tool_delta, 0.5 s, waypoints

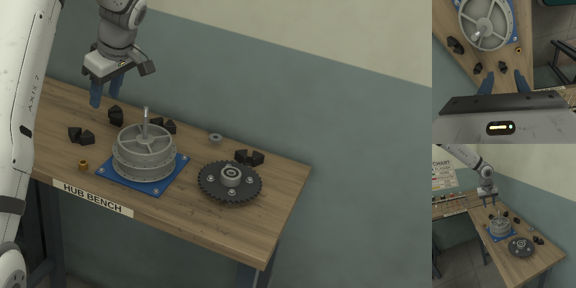R -169 591 949, -19 97 17, -57 4 -82, 45. Camera 1581, 6 59 81, 99 -11 0

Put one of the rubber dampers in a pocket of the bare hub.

R433484604504475517500
